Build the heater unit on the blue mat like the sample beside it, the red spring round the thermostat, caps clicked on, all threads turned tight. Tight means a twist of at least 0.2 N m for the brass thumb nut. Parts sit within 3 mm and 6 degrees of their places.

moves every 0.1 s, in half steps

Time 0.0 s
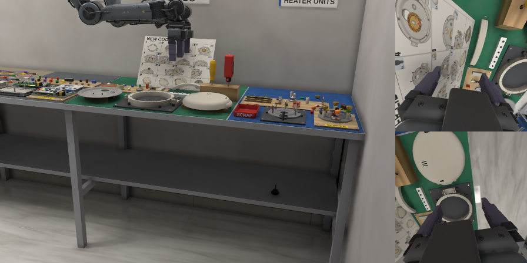C519 R475573697500600500474500403094e384526700 L480583800500600500474500403094e392538816

hold
B500497499
B501489495
B501479491
B501468487
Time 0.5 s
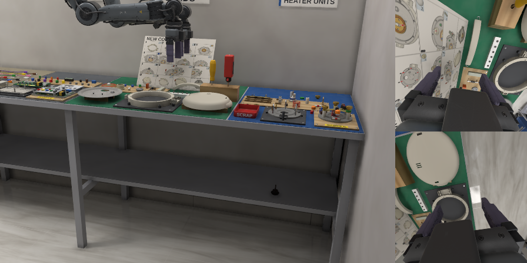C519 R472573688500600500472500404094e382526695 L479583791500600500473500404094e391538811

B502459483
B502451479
B502444476
B502439474
B502436473
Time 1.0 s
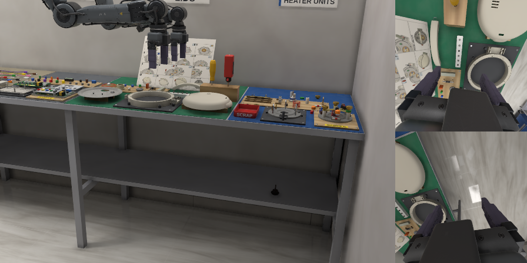C519 R457573648500600500464500407094e370526664 L474583749500600500464500407094e388538780

B502434472
B502435473
B503437473
B502441475
B502445477
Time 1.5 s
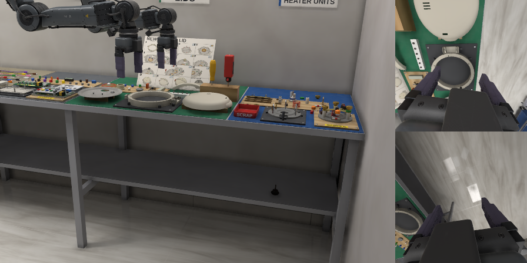C519 R436573602500600500454500411094e350526628 L463583701500600500455500411094e381538740

B502452480
B502461483
B501471487
B501480492
B501491496
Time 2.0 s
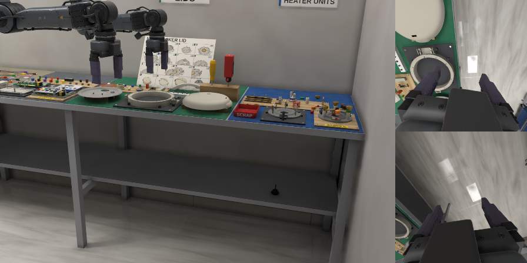C519 R423573580500600500450500413094e337526608 L455584678500600500450500413094e374538718

B502500498
B507506496
B513510492
B520513487
B526517484
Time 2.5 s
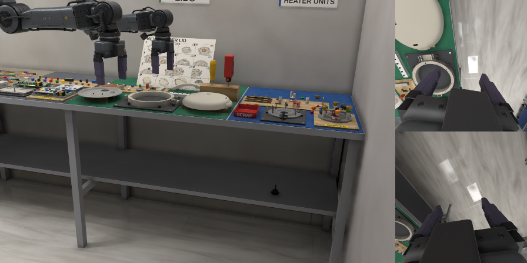C519 R428573578500600500447500415094e342526607 L463584675500600500448500415094e382538717

B531521480
B536524477
B542527474
B546531472
B549533469
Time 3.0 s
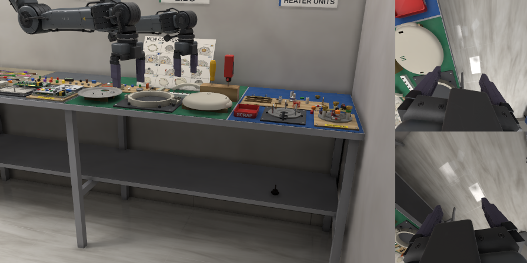C519 R445573568500600500439500421094e360526606 L489583661500600500439500420094e410538711

B552535467
B555536466
B557537465
B558538464
B558539463
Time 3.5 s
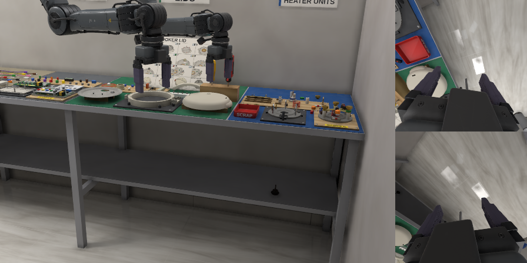C519 R464573554500600500430500429094e387526601 L519583640500600500430500428094e450538699

B558538463
B557537464
B556536466
B553535467
B549533469
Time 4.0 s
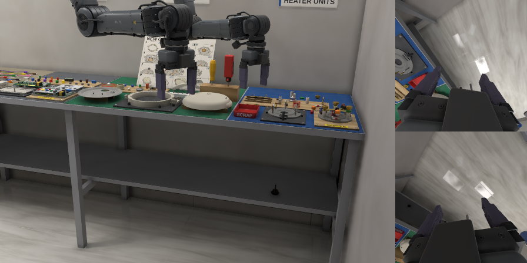C519 R484573533500600500420500440094e413526592 L552583610500600500420500440094e489538680

B546531471
B542528474
B537525477
B531522480
B526518483
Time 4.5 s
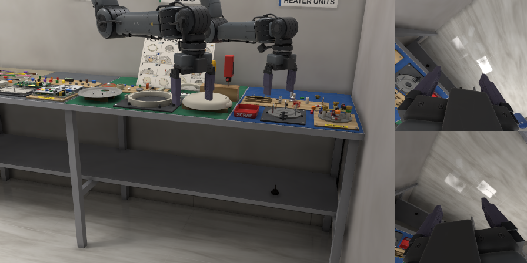C519 R496573519500600500415500447094e431526584 L570583590500600500415500447094e515538664

B520514487
B514510491
B508505495
hold
hold
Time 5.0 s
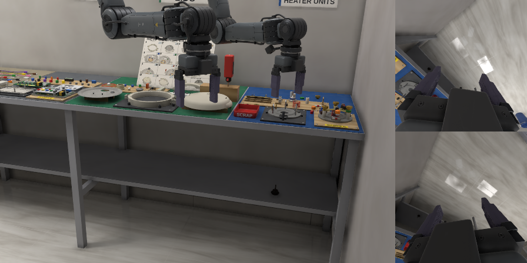C519 R498573515500600500414500449094e436526581 L574583584500600500414500449094e523538658

hold
hold
hold
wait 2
L504500500500500498500
L514502503500500494500
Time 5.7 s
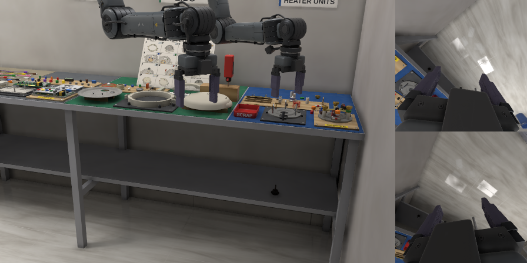C519 R498573515500600500414500449094e436526581 L574583584500600500414500449094e523538659

L526504503498502490500
L536506504499502486500
L546506506497504482500
L554506507497506478500
L562508509497506476500
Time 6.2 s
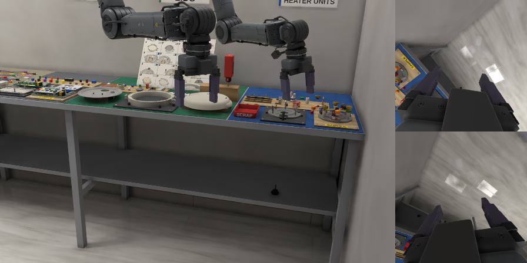C519 R498573515500600500414500449094e436526581 L587585586518598498413515452094e529538664

L570506509495508474500
L574504512493510472500
L576504512493512470500e552486549
L578504512494516468500e561480553
L579502516493520470500e559476555
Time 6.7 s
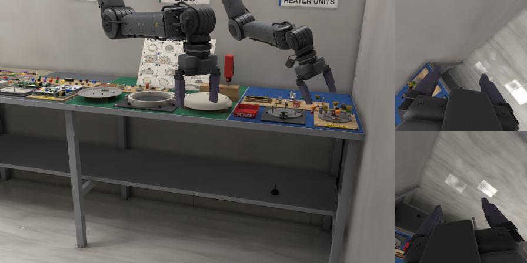C519 R498573515500600500414500449094e436526581 L606586588542590490415535460094e543535675

L573504520495522472500e557470555
L569504523495524474500e559464557
L565504527495528478500e561456561
L560508535497530482500e559450561
L552512545499530488500e557442559
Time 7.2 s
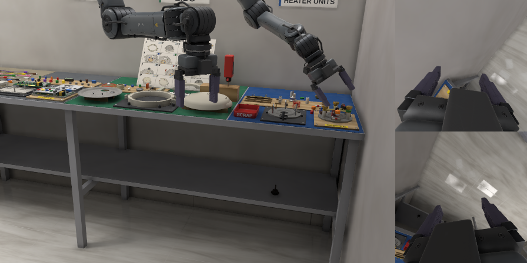C519 R498573515500600500414500449094e436526581 L626588597557577473418554481094e560524691

L545514554500532492500e555436559
L541514566502532496500e553428557
L534518580506530502500e549424552
L531516594510526508500e546418548
L529510606511524513500e542414544
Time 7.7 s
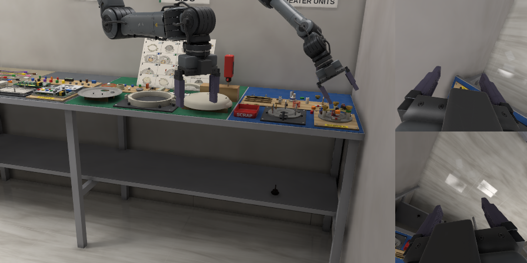C519 R498573515500600500414500449094e436526581 L636592619547579462416554507094e574503706

L524504617513520515500e536408540
L522498629515516519500e530408534
L521488635517512521500e527408527
L519478639517506521500e523408521
L515466639519502523500
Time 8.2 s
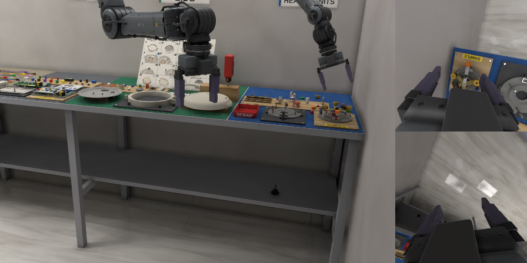C519 R498573515500600500414500449094e436526581 L642589656528591470410535524094e582478715

L513456637519498523500
L512448631519494521500
L508440625517492519500
L505436612515490519500
L503434602515490517500e496438504
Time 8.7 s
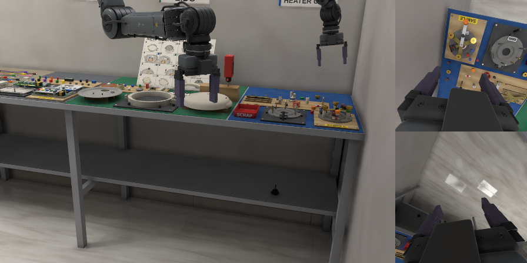C519 R498573515500600500414500449094e436526581 L645573690511599487403513522094e584454717

L502436590513488515500e494444502
L500438578511488513500e496450496
L499442568511488511500
L499450552510490508500
L498458542508492506500
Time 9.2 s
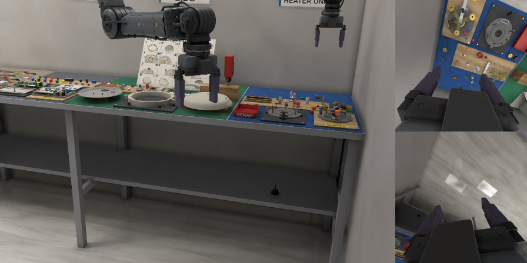C519 R498573515500600500414500449094e436526581 L645558708502600497401503513094e582441716

L499468530504494504500
L499480518504496502500
L498492510
L500498502
hold
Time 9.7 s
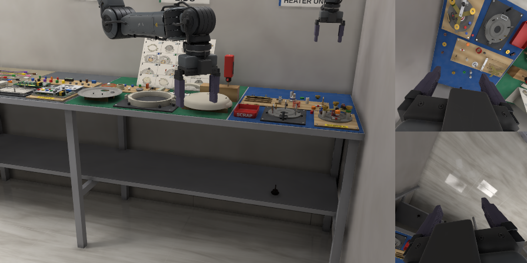C519 R498573515500600500414500449094e436526581 L645553713500600500400500509094e582437716

hold
hold
R500502500 L500502500
R500508500e500508500 L500508500e500506498
R500516500e500518500 L500516500e500516498
R500526500e500528500 L500526500e500526498
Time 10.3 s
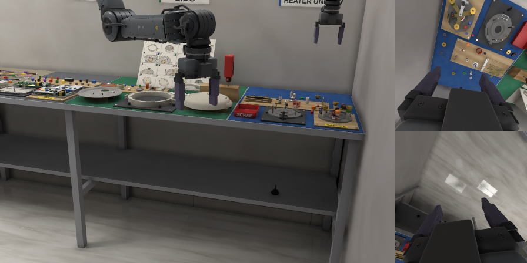C519 R498576515500600500414500449094e436528581 L645556713500600500400500509094e582439716

R500534500e500536500 L500534500e500534500
R500542500e500540500 L500542500e500542500
R500550500e500542500 L498550500e502548500
R500550500e500542500 L500550500e502548500
R500542500e500542500 L500544500e500544500
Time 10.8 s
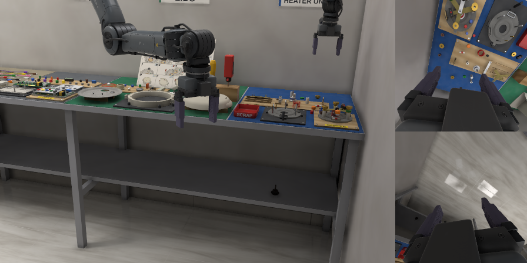C519 R498589515500600500414500449094e436539581 L645569713500600500400500509094e582451716

R500542500e500542500 L500542500e500542500
R500542500e500542500 L500542500e500542500
R500542500e500542500 L500542502e500542500
R500542500e500542500 L500542500e500542500
R500540500e500542500 L500540500e500540500
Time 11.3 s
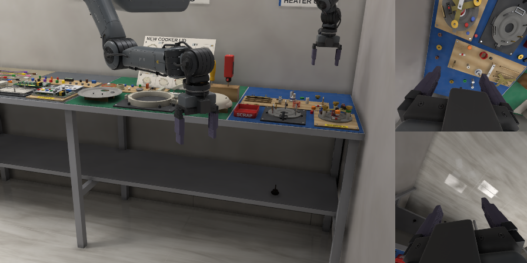C519 R498601515500600500414500449094e436550581 L645581713500600500400500509094e582463716

R500540500e500542500 L500540500e500540500
R500542500e500542500 L500540500e500542500
R500544500e500542500 L500542500e500544500
R500540500e500542500 L500540500e500540500
R500538500e500542500 L500540500e500540498
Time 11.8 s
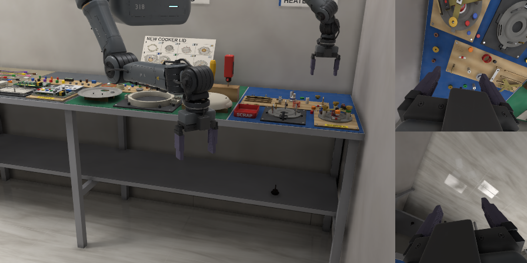C519 R498611515500600500414500449094e436562581 L645591713500600500400500509094e582475716

R500542500e500542500 L500544500e500544500
R500544500e500542500 L500544500e500544500
R500540500e500542500 L500540500e500540500
R500540500e500542500 L500538500e500540500
R500542500e500542500 L500542500e500542500
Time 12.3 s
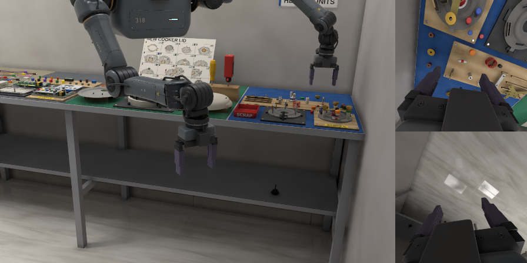C519 R498624515500600500414500449094e436574581 L645604713500600500400500509094e582486716

R500542500e500542500 L500542500e500542500
R500542500e500542500 L500542500e500542500
R500538500e500542500 L500538500e500540500
R500532500e500540500 L500532500e498534500
R500524500e500534500 L500524500e498526498
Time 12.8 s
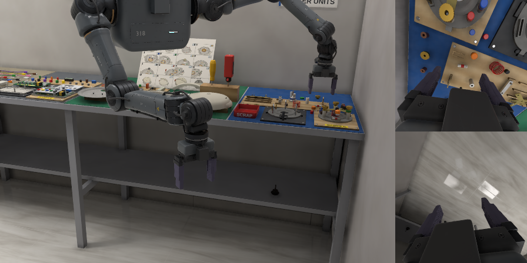C519 R498634515500600500414500449094e436586581 L645614713500600500400500509094e582497716

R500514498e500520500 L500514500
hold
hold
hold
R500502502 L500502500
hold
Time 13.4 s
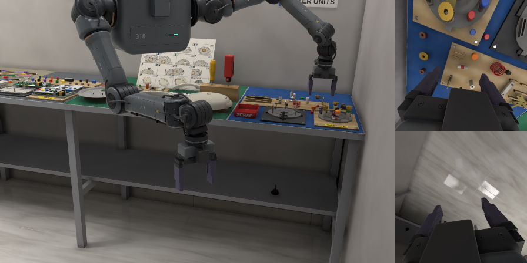C519 R498635515500600500414500449094e436588581 L645615713500600500400500509094e582499716

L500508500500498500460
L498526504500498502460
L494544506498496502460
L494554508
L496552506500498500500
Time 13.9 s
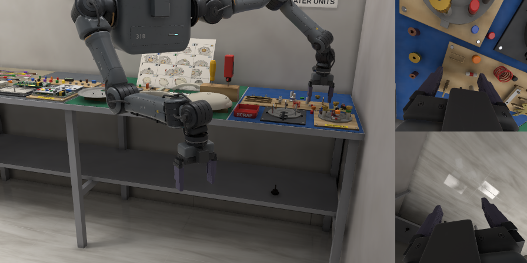C519 R498635515500600500414500449094e436588581 L644625714499600499400499507077e583506717

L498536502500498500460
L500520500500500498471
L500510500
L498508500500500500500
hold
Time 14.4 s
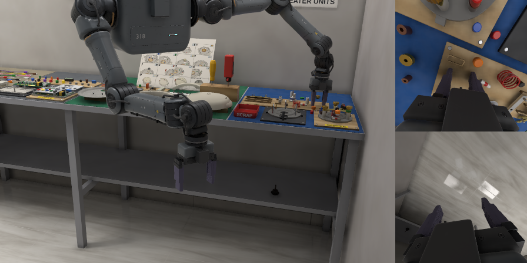C519 R498635515500600500414500449094e436588581 L643629714500600499400500506041e583511717

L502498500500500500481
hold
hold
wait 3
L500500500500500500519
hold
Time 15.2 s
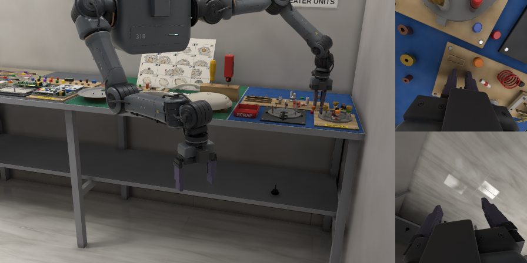C519 R498635515500600500414500449094e436588581 L643629714500600499400500507022e583510717

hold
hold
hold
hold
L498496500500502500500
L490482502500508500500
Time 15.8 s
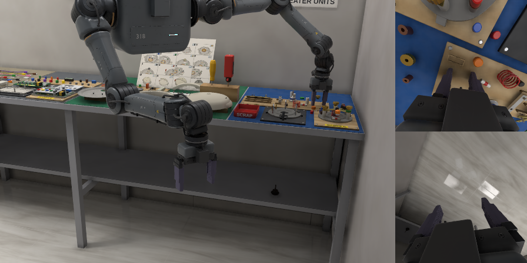C519 R498635515500600500414500449094e436588581 L643629714500600500400500507041e583510717

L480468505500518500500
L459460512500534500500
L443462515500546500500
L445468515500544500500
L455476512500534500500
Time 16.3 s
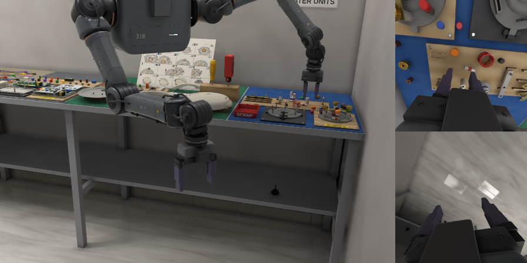C519 R498635515500600500414500449094e436588581 L632619717500600500408500538041e579492717

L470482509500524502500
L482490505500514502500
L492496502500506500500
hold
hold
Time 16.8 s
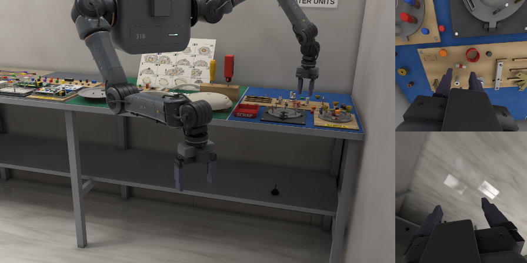C519 R498635515500600500414500449094e436588581 L627617718500600500413500550041e577487716

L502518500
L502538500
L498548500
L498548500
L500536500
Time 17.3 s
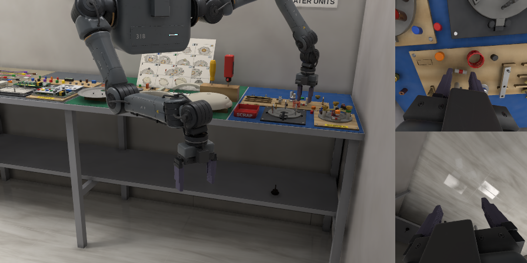C519 R498635515500600500414500449094e436588581 L627626718499600500413499549041e580495717

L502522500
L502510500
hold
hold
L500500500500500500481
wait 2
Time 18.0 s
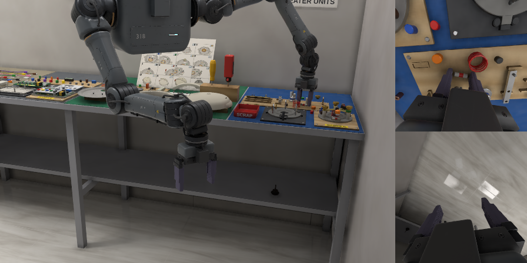C519 R498635515500600500414500449094e436588581 L628629718500600500413500549041e581498717

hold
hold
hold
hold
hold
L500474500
